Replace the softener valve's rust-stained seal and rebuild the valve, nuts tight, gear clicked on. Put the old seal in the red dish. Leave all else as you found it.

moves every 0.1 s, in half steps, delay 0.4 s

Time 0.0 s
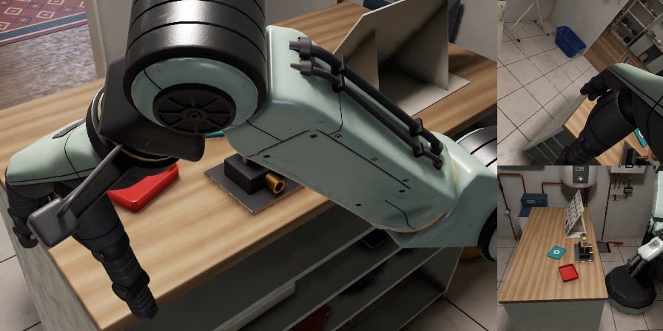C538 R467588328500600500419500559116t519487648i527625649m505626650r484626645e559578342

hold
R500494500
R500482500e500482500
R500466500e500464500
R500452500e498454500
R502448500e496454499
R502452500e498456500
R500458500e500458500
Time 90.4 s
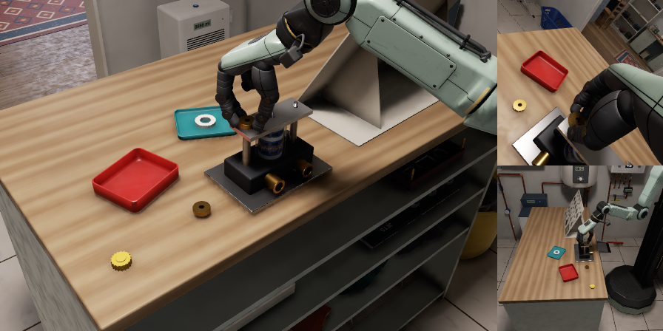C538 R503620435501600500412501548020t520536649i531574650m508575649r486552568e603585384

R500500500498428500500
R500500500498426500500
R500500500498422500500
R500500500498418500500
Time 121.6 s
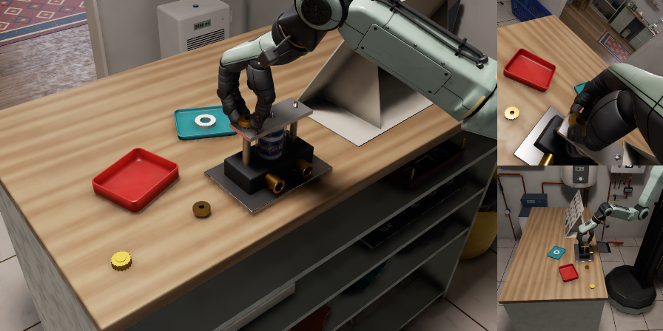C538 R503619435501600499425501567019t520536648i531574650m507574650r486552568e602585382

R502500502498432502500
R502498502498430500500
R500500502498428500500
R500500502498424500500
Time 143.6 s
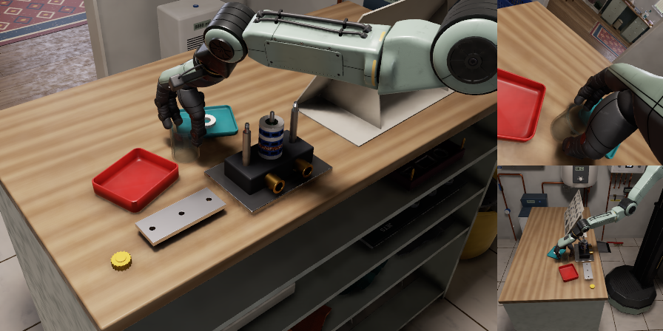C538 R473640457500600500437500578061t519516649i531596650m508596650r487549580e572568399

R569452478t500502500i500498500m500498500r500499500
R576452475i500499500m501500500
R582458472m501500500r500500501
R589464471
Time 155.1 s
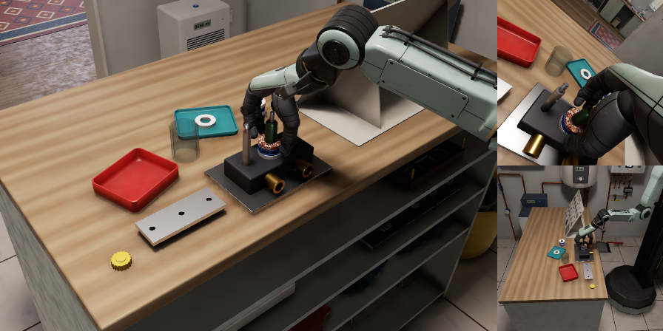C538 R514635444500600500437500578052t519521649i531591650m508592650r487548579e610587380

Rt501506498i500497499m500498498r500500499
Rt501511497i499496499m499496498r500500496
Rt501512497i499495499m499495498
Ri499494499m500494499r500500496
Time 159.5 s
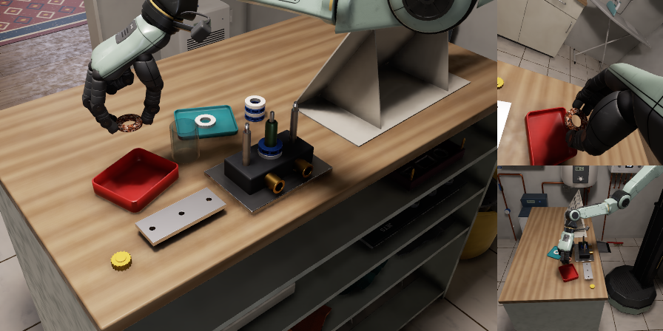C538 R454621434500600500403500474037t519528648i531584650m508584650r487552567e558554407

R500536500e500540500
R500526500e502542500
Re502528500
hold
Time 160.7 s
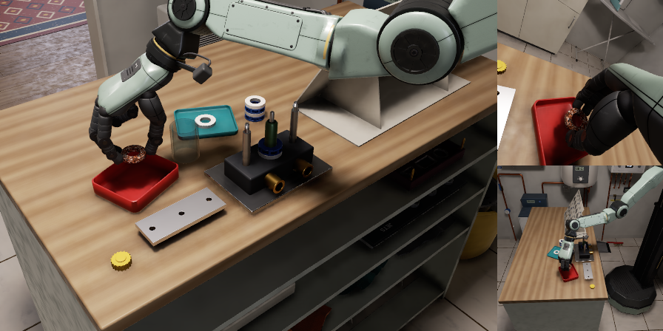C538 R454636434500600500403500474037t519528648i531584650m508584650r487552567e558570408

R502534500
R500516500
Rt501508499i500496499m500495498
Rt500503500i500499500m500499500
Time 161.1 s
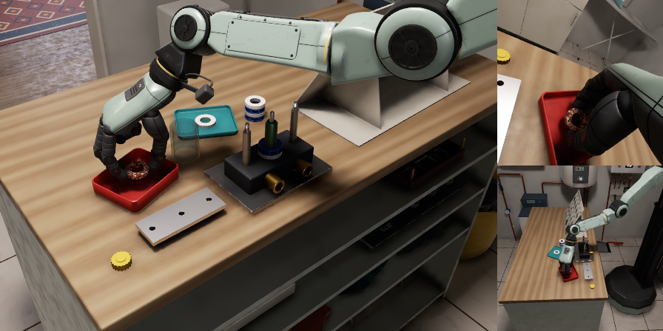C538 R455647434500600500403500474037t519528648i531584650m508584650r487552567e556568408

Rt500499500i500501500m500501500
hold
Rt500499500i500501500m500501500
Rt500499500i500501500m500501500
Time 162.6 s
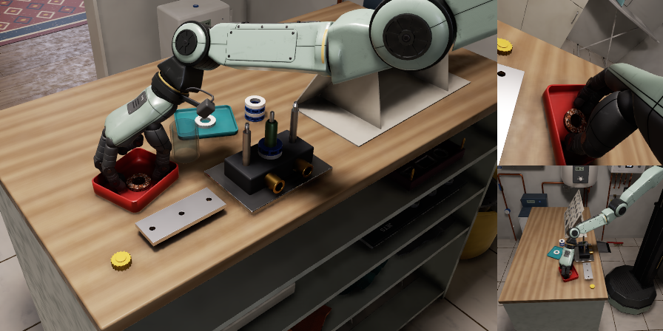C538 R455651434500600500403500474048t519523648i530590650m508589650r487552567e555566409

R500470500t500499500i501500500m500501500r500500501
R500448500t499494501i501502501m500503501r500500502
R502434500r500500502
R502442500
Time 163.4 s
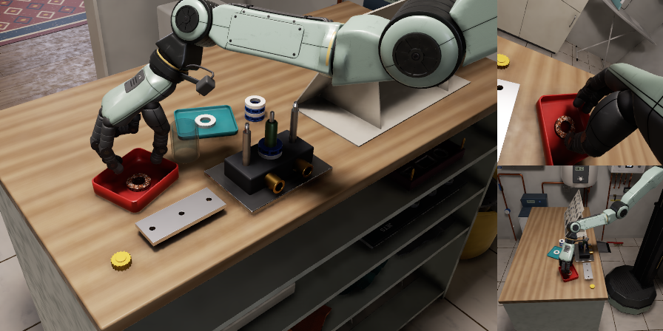C538 R455639434500600500403500474048t519523649i531590650m508590650r487549579e558571407

hold
hold
Rt500496501i499506501m499495498
Rt500486502i496517502m498480485
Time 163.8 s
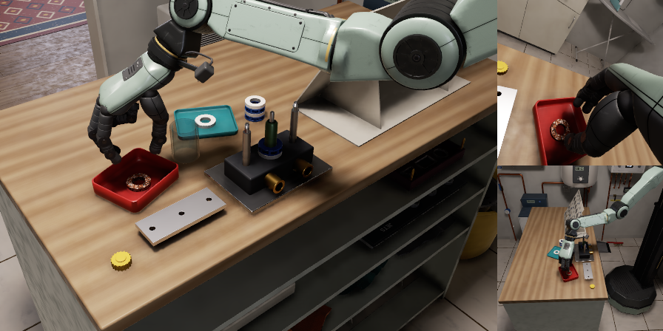C538 R455635434500600500403500474048t519523649i531590650m508590650r487548580e559572407

Rt500477501i495527500m499465462
Rt501475499i493523498m500472451
Rt501482498i493513498m502486460
Rt500487497i494507498m501497483
Ri497505498m500499493
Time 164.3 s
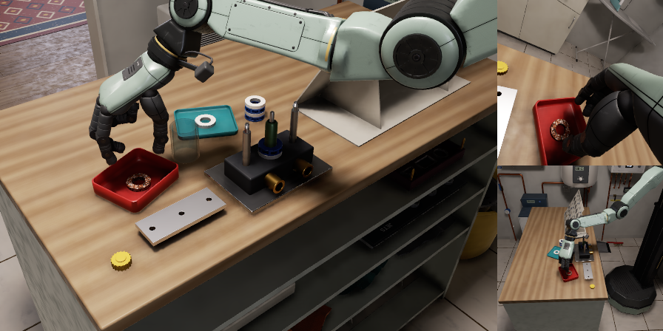C538 R455635434500600500403500474056t519513651i528602652m507574639r487548580e559571407

Rt500496499m500500496
hold
hold
R506500511498504500500t500502501i499499500
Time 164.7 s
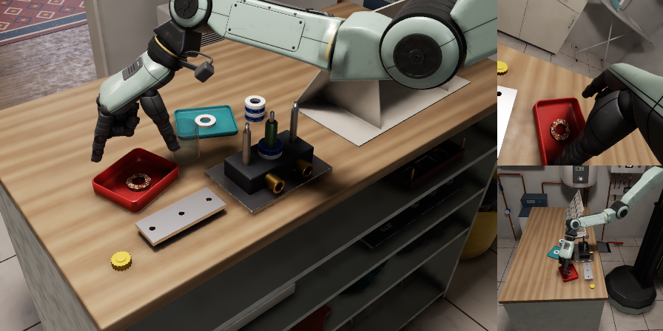C538 R455635434500600500403500474079t519489648i520623649m508552593r487548580e559571407

R514500525498510500500t500505501i500496500
R523500543496518499500t500508501i500494500
R532500559494524499500t500509501i500494499
R538500572492530499500t500510500
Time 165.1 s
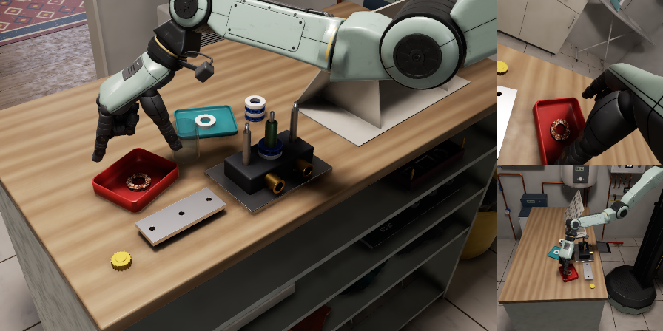C538 R455635434500600500403500474081t520487647i520620650m508552590r487548580e559571407

R541500579492532501500t500510500
R543500579492532501500t500510500i500497499
R543502579492532501500t500509499i500493500
R543506579492534501500t500510493i500490495
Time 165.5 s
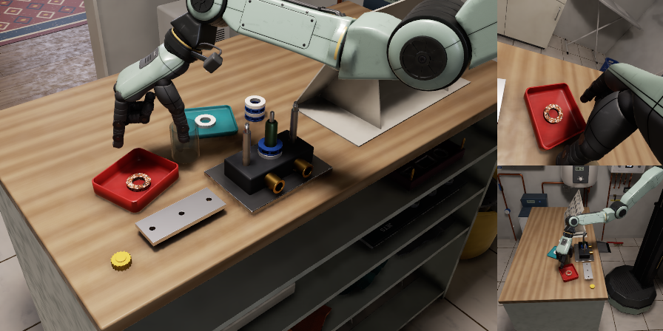C538 R460635445500600496401500489065t520497649i520609652m508552590r487548580e562573410

R541510577492534501500t500511486i500490489
R540522572494532501500t500509485i501491485
R537532568493532503500t501505490i501497492
R534540561493530503500t501503493i502496492
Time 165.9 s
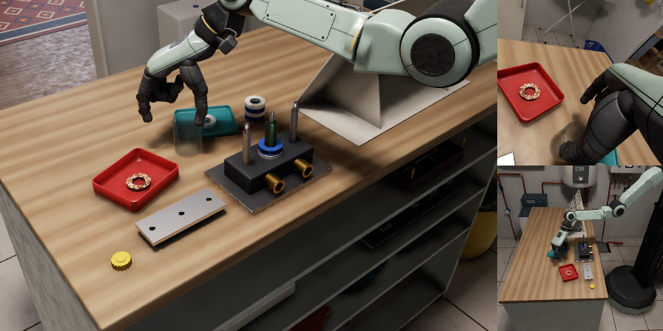C538 R470636462498599489401500514050t521510648i520604650m508552590r487548580e568576415

R529540552495528503500i501497494
R520534536498520502500
R512522523500512502500
R504508509
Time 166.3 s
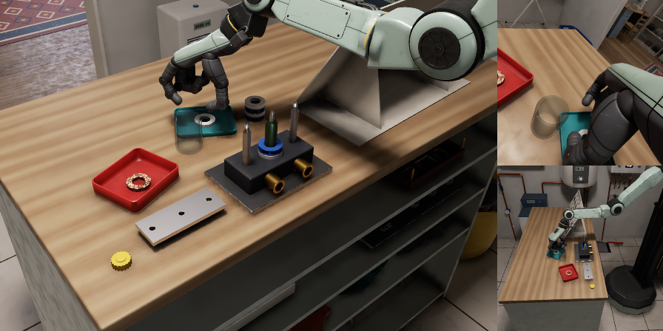C538 R478641477493598483408500539033t521521632i521593636m508552590r487548580e573576420

R502504500500502500500
R500500500
hold
hold
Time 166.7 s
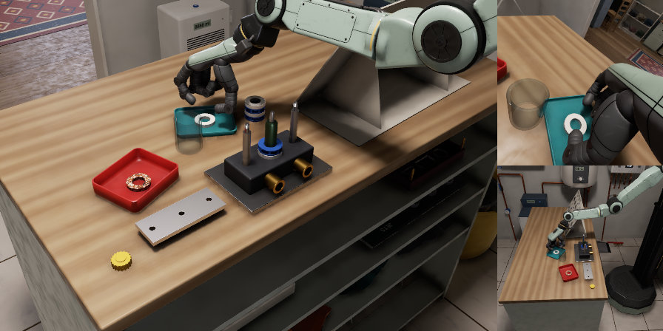C538 R481647485489598482413500550030t522522629i522590630m508552590r487548580e575575424

hold
R498510502
R495520503
R497530504502502498500
R500538502
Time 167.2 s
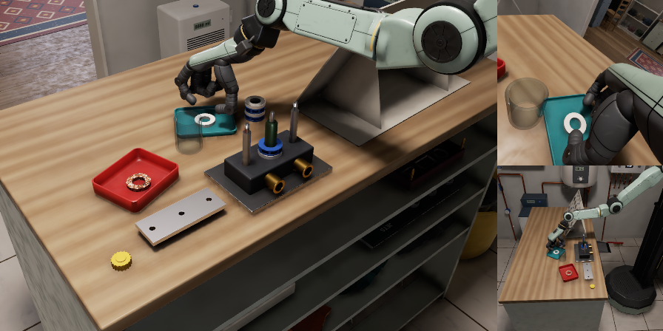C538 R482647485489598482414500551030t522522629i522590630m508552590r487548580e575575424

R500534500500500500500
R500522500
hold
hold
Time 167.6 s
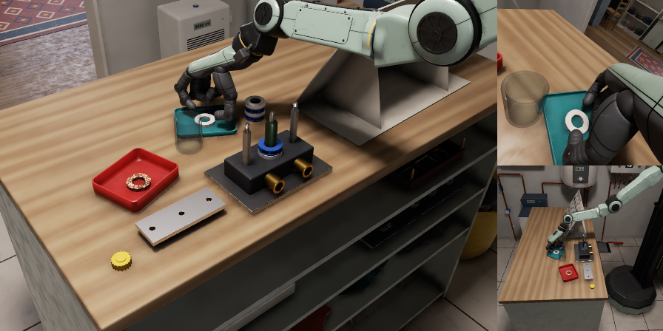C538 R481653485490598483414500551030t522522629i522590630m508552590r487548580e574573425

Rt500502500i500499500
R500504500t500505500i500495500
hold
Rt500505500i500496500
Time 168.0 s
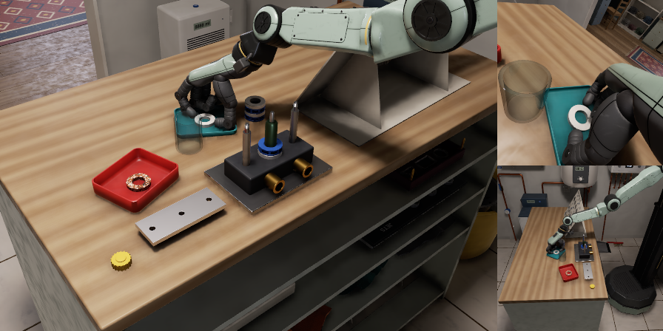C538 R481656485490598482414500551030t522523629i522590630m508552590r487548580e571569427

R500504498t500500501i500500501
Rt500501500i500498500m500500499r500500499
Rt500503499i500496499m500499496r500500496
hold
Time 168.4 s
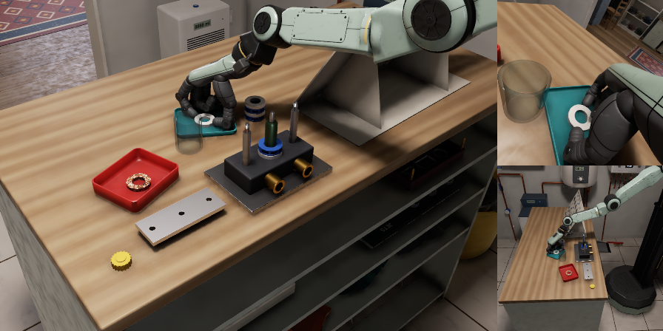C538 R481656486490598482414500551024t522527628i522586630m508552590r487548580e571569427

Rt501504499i501495499m500500496r500500496
Rm500500496r500500497
Rm500500496r500500497
R500502498m500500496r500501497
R500500498
R500498498t500504499m500500496r500501497
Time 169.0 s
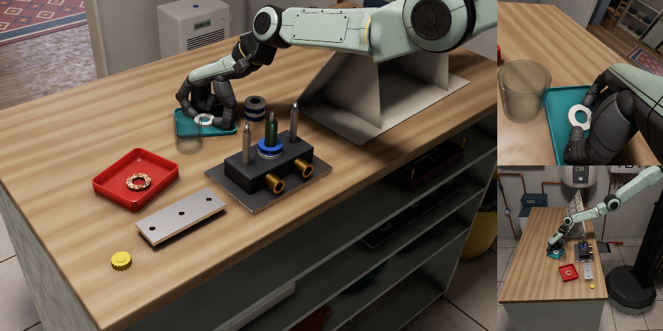C538 R481656486490598483414500551022t522527628i523585630m508552585r487548575e571569427

R500496500
R500496500t499502499i500497499m500501498r500501498
Rt500501500i500498500m500501501r500501500
Rm500501502r500500502
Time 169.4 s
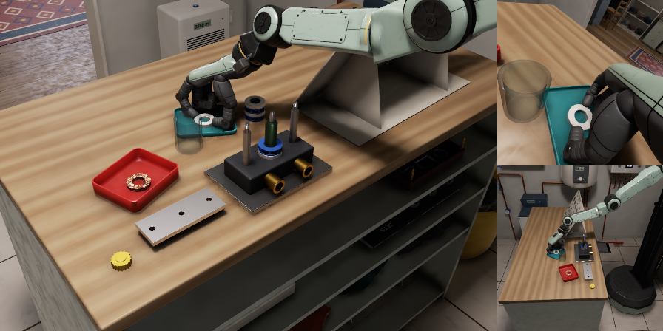C538 R481656486490598482414500551022t523528628i523585630m508552581r487549572e571569427

Rm500500503
R500498500m500500503r500499502
R500490500e500490498
R500474500e500474500
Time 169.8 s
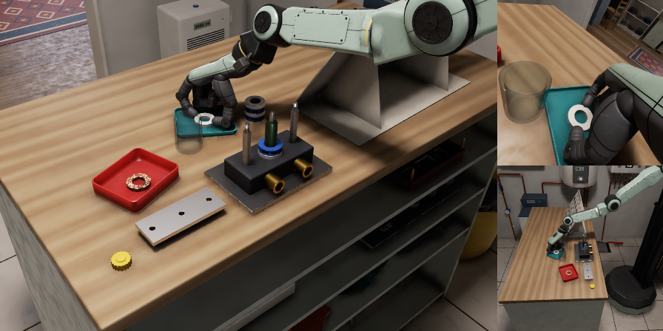C538 R481656485490598482414500551022t522528629i522585630m508553578r487550569e572570427

R500458500e502466498
R500448498e505470495
R500454498e505468495
R500462500e500462500
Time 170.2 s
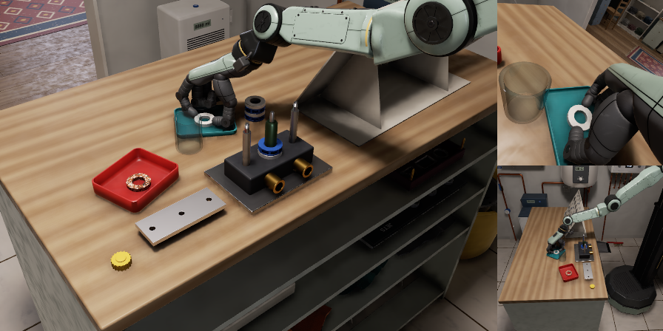C538 R481655485490598482414500551023t523527629i522585631m508553581r487550572e572570427

R500466500e500460502
R500466500e498458502
R500478500e495454505
Re495472505
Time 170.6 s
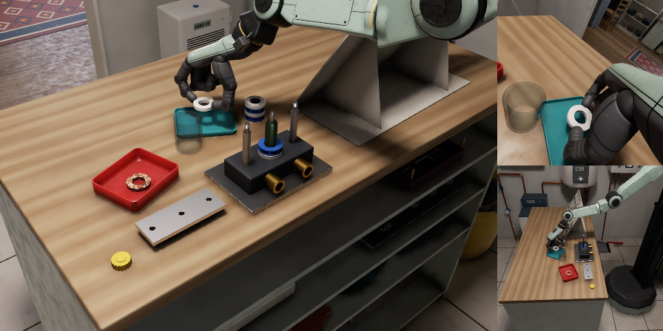C538 R481645485490598483414500551023t523527629i522585631m508553582r487549572e573563426

hold
hold
hold
hold
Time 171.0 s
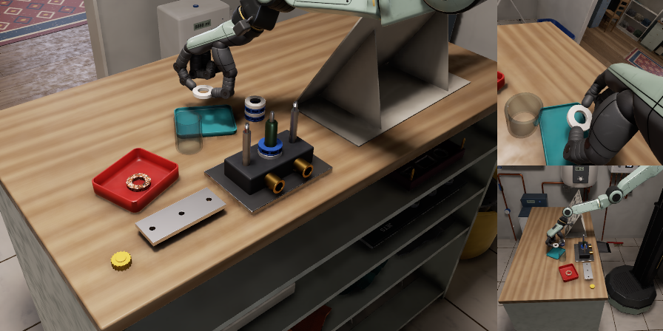C538 R481638485490598482414500551023t523527629i522585631m508553582r487549572e572553427

R500488500
R502478498
R508470489
R516468480500498500500
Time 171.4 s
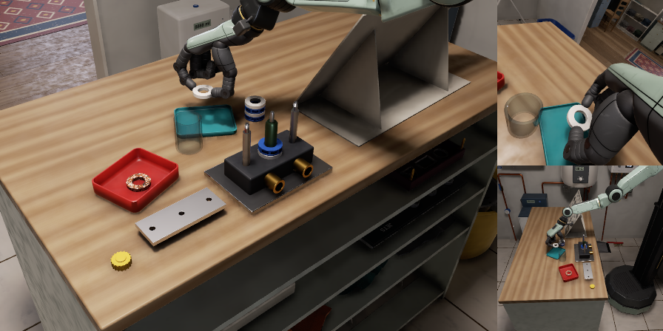C538 R481638485490598482414500551023t523527629i522585631m508553582r487549572e572552427

R521470473t500502499i501497499
R529474463500496500500t500503499i501496499m500500499
R535476453498494500500m500500498r500501499
R538478448498494500500i500496498m500500497r500501498
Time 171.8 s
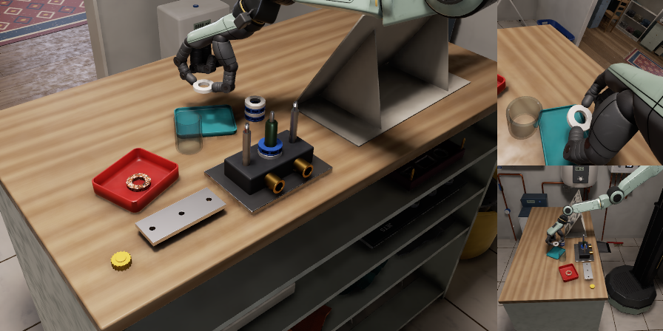C538 R482634485490598482414500551023t523527629i522585631m508553582r487549572e575557424

R543474443498494500500t500504499i500496498m500500497r500501497
R550472436498494500500t500505499i501495499m500501497
R556470429498492500500i501495499r500501498
R559472421498492500500
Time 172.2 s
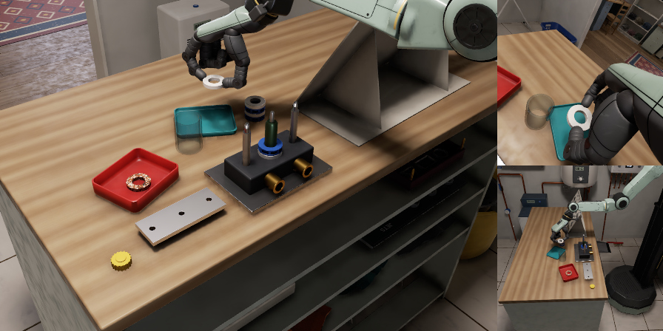C538 R488628477490598483413500549023t523527629i523584631m508553581r487550572e583568415

R559476419498492500500
R559484423496492497500
R548492438496492497500
R534498455
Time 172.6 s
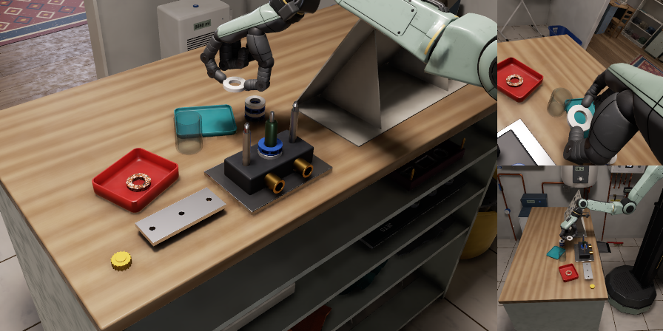C538 R499622463490598483411499545023t522527629i523584630m508554577r487551569e594578404

R519502475
R506502491498498500500
R500500500498498500500
hold
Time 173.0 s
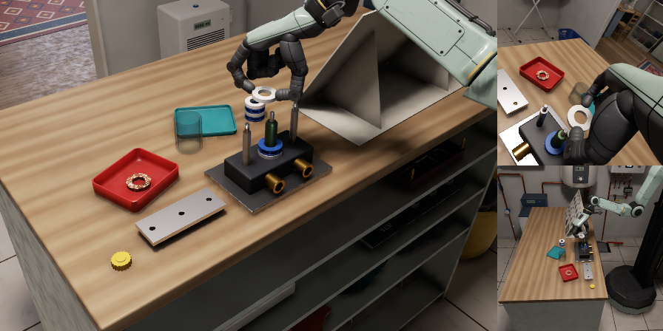C538 R511618448491598482409499541023t522527629i523584630m508554577r487552568e605584392

hold
R500508500
R500518500
R500530500
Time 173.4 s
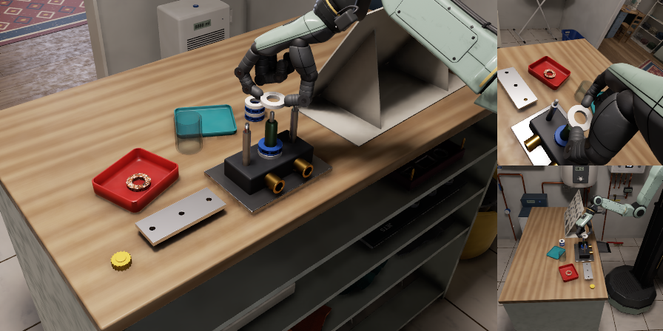C538 R514618444491598481408500540023t522527629i523584630m508554577r487552568e608585389

R500538502
R500544502
R500548500
R500550498500500500500
